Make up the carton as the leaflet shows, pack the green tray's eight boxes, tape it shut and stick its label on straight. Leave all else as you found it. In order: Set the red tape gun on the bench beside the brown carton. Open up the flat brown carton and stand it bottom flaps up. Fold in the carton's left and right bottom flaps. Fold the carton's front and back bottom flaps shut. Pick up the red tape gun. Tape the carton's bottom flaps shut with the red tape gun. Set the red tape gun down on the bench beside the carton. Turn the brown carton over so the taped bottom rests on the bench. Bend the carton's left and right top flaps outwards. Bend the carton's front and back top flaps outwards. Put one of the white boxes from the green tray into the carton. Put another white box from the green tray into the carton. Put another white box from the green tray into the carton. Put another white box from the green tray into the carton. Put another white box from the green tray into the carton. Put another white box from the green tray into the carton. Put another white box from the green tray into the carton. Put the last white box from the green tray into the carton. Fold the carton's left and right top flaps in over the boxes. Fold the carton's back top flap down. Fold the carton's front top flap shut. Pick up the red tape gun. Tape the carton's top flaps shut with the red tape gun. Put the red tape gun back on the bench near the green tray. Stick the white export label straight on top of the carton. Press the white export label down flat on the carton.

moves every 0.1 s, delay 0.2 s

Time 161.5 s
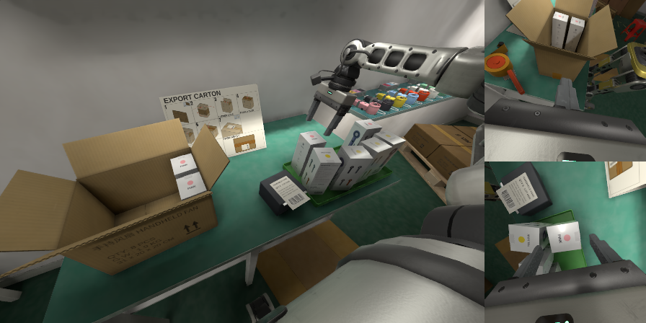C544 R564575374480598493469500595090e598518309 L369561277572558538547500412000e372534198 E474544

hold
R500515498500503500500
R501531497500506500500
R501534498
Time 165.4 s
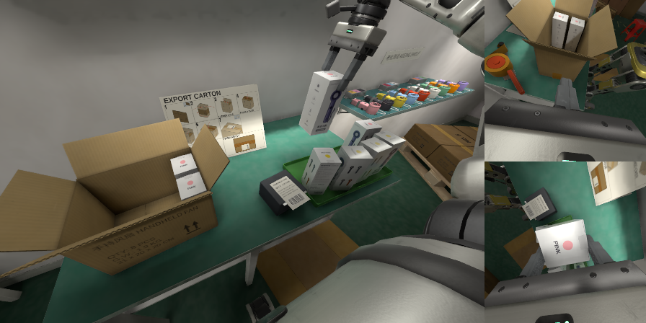C544 R559537371479598495473499596073e594507310 L369561277572558538547500412000e372534198 E474544

R454481485501497501500e485485504
R453484484e484484504
R453485483500498500500e481485505
R453487483e479486506
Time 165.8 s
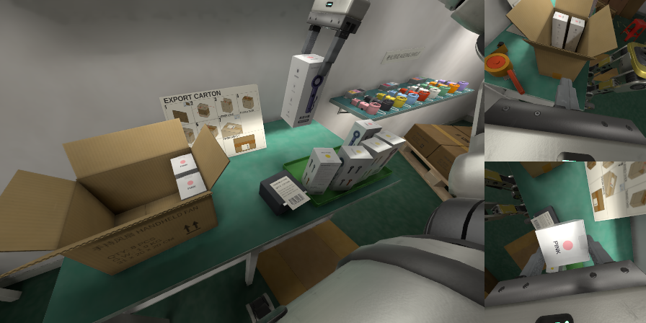C544 R539526365479598496468497595073e588501312 L369561277572558538547500412000e372534198 E474544

R453489484500498501500e477487506
R453489484500498501500e475487505
R453490483500498500500e473487505
R453491482500498500500e471487504
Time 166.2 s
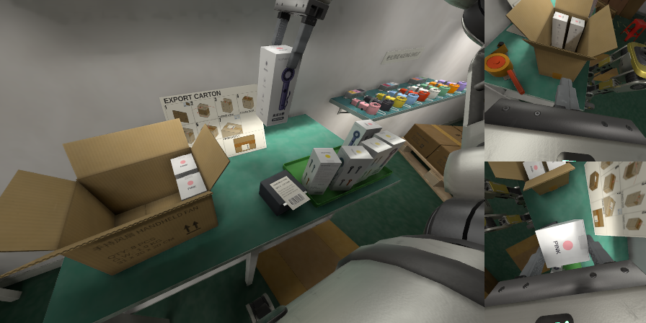C544 R518521358479598495466497594073e579495314 L369561277572558538547500412000e372534198 E474544

R452493483e469488503
R452494483500499500500e467489502
R452495483500498500500e465490502
R452498482e464492501
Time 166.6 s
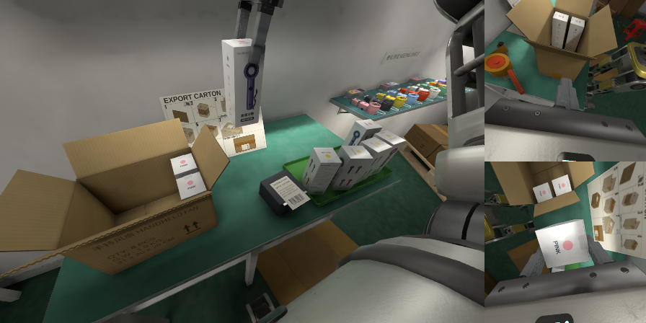C544 R497517350479598495463497593073e565489316 L369561277572558538547500412000e372534198 E474544

R452500483500498500500e463494498
R453502483
R453505483499498500500
R453509483
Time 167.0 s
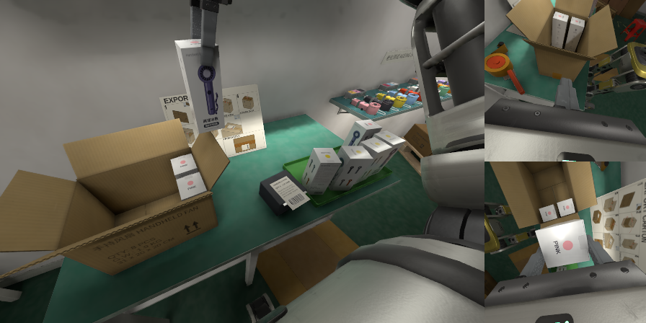C544 R475517343480598494461498592073e549485317 L369561277572558538547500412000e372534198 E474544

R454514484500498500500
R457520486500498500500
R460525487499498500500
R466528490
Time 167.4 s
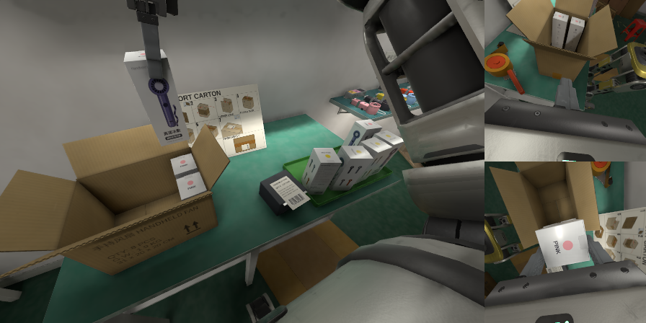C544 R454521335481598493458499591073e530486316 L369561277572558538547500412000e372534198 E474544

R474528492500499500500
R484520496500499500500
R492510498
R497503499
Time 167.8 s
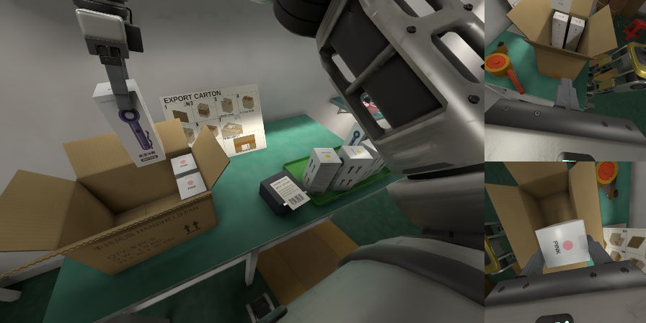C544 R439533331481598491456500590073e517492315 L369561277572558538547500412000e372534198 E474544

hold
hold
R500518500e503503503
R499537499e504510508
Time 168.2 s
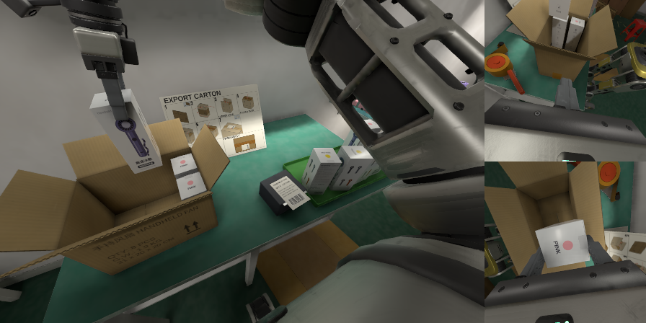C544 R436536330481598491456500590073e515494315 L369561277572558538547500412000e372534198 E474544

R499544500e504515510
R500542500e503515509
R501541500e502516509
R502542501e502517509
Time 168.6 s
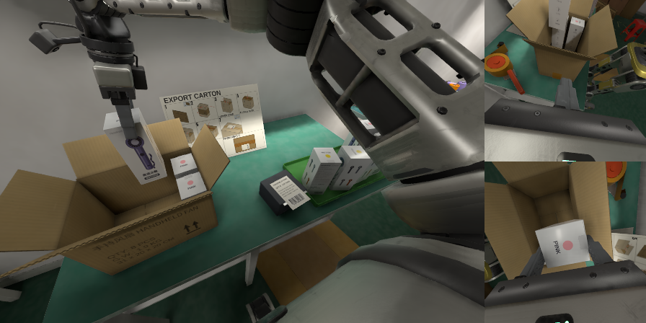C544 R436550330481598491456500590073e516498317 L369561277572558538547500412000e372534198 E474544

R505544503e504518509
R508544504e504518508
R506541503
R503537501
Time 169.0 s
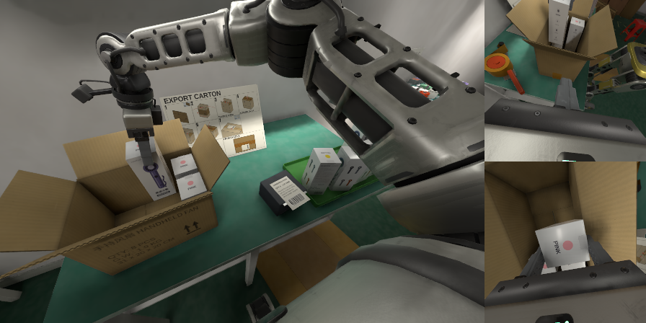C544 R437570331481598491456500590073e517506321 L369561277572558538547500412000e372534198 E474544

R501530500
R501525500
R500513500
R500507500499500500507
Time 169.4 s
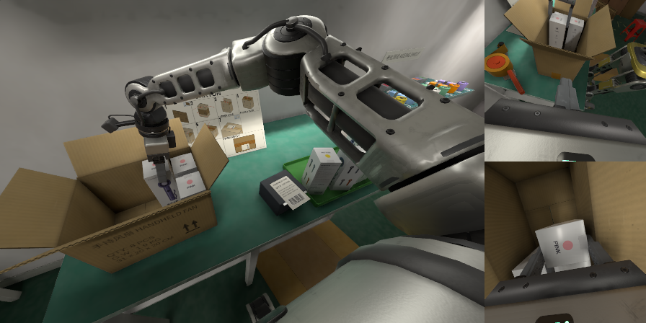C544 R439586332481598491456500590073e518513323 L369561277572558538547500412000e372534198 E474544

hold
R500500500500500500500
hold
hold
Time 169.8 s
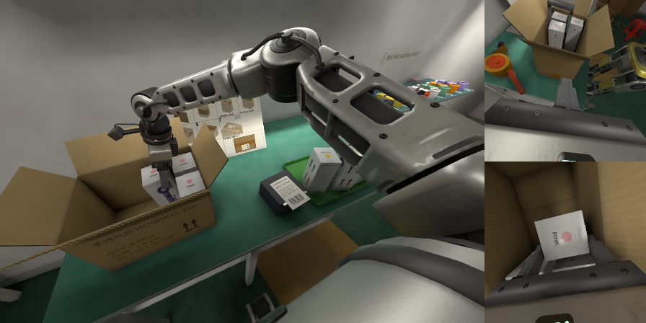C544 R439590331481598491456500590080e517516324 L369561277572558538547500412000e372534198 E474544

R500477501
R503454501500500500510
R515449501501502497500
R528457502502505495500
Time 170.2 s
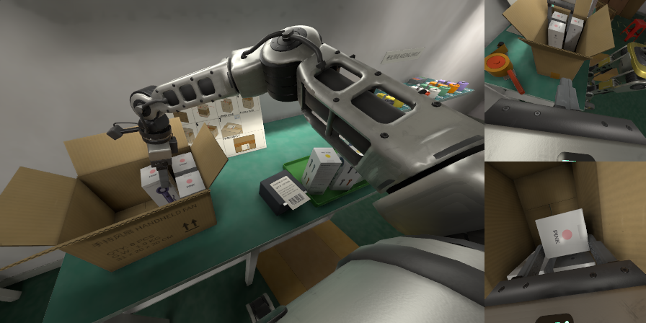C544 R439587331481598491456500590080e518514324 L369561277572558538547500412000e372534198 E474544

R536462504502506495500e529469498
R540466506501506495500e532473498
R543470508501506496500e535478498
R546476510501507496500e537482498
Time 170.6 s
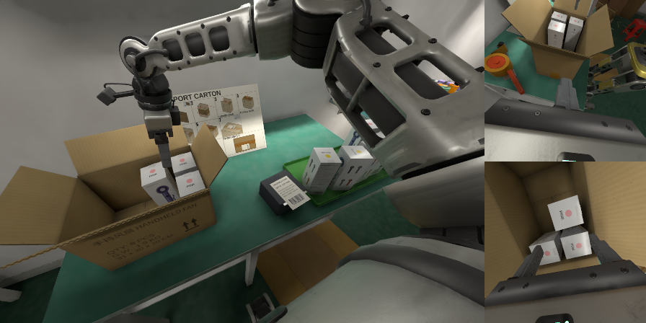C544 R449566333486599494461500592090e527500323 L369561277572558538547500412000e372534198 E474544

R548483512501508495500
R549489514501508496500
R550498514500508496500
R550505514500508497500
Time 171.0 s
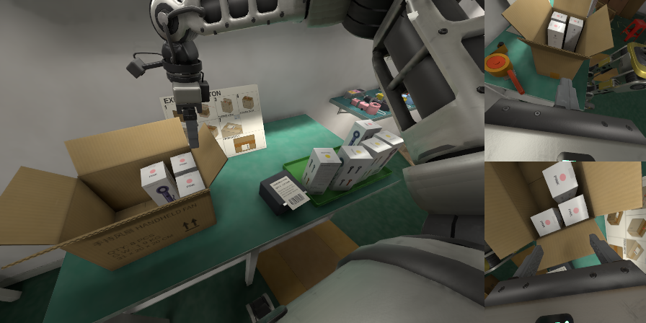C544 R470556337492600497472500596090e544493322 L369561277572558538547500412000e372534198 E474544

R550510512501506497500e540504495
R550512510501505498500e540506493
R550514508500505498500e540510492
R550514507500504498500e540518493
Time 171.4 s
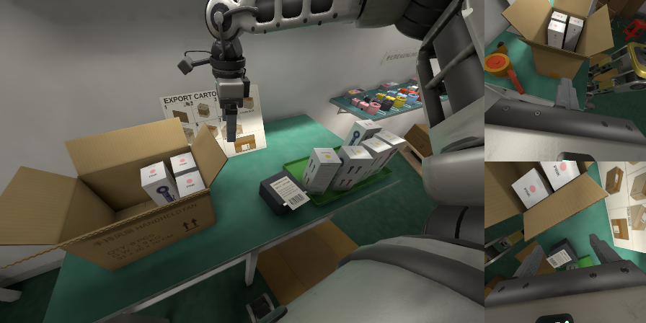C544 R492557342496600499483500599090e562493320 L369561277572558538547500412000e372534198 E474544

R550514507500503499500e542524491
R550514506500503499500e541525488
R550514505500503499500e539528485
R550513504500503499500e537528482
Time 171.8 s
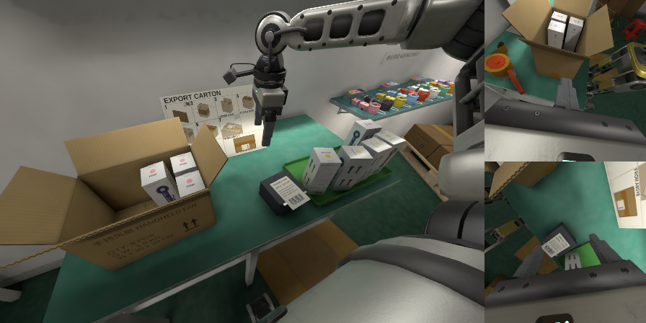C544 R514563346497600500489500599090e581501316 L369561277572558538547500412000e372534198 E474544

R551513504500502498500
R551512504500502498500
R550512504500502499500
R549512504500502499500
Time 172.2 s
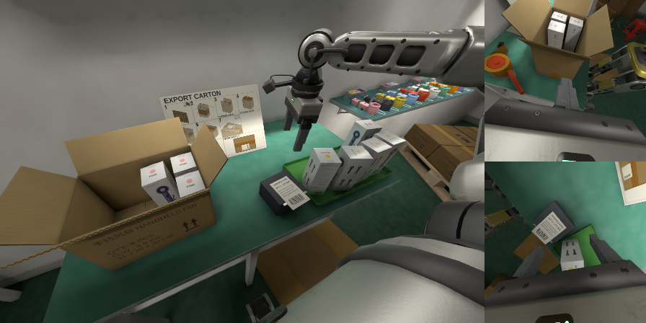C544 R537569347498600500493500600090e598513308 L369561277572558538547500412000e372534198 E474544

R546511503500502499500
R541509502
R528506501
R514503501
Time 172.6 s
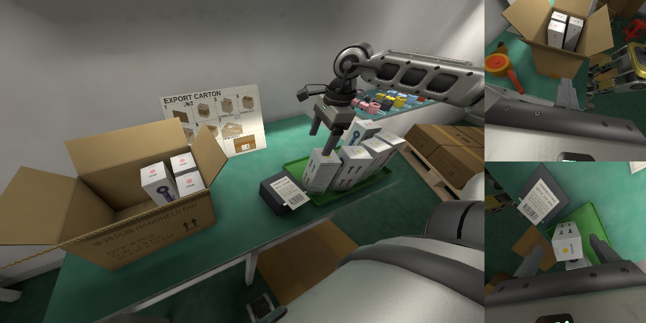C544 R559574349499600500496500600090e609524297 L369561277572558538547500412000e372534198 E474544

R505501501500501499500
hold
R500500500
hold
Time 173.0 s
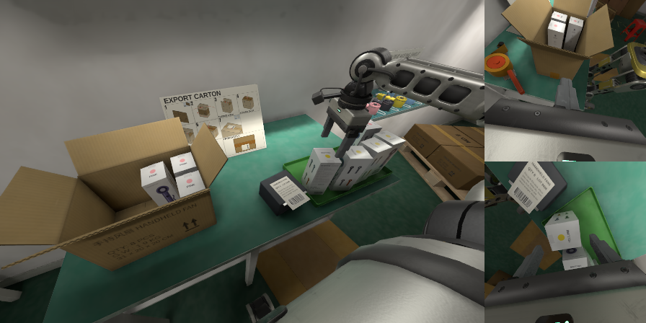C544 R567576349500600500497500600090e612528293 L369561277572558538547500412000e372534198 E474544

hold
R500514499501502500500
R501529498501504500500
R501532499500504500500
R500527499
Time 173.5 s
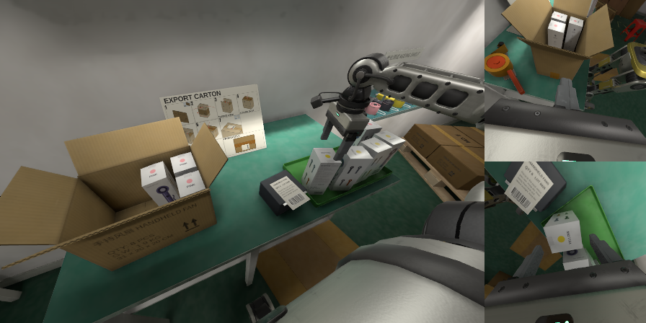C544 R567581349500600500499500600090e612528292 L369561277572558538547500412000e372534198 E474544

R500518500
R500509500
R500503500
hold
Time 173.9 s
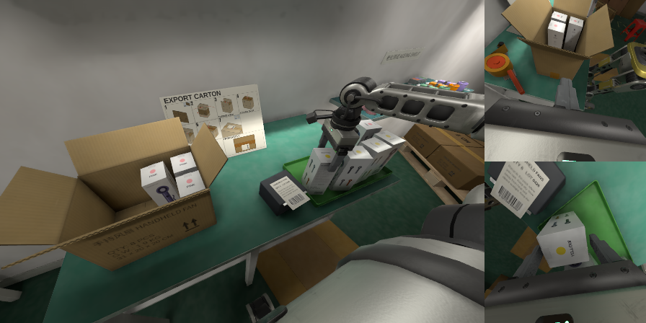C544 R567591348500600500502500600090e612529292 L369561277572558538547500412000e372534198 E474544

R500500500500500500497
R500500500500500500496
hold
R500500500500500500497
